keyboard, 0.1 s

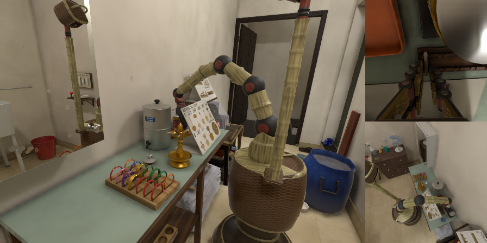R 37 460 1337, 24 96 -13, 46 0 89, 11. Base. Camera 501, 1 29 96, 100 -2 0

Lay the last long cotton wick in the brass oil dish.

> f1
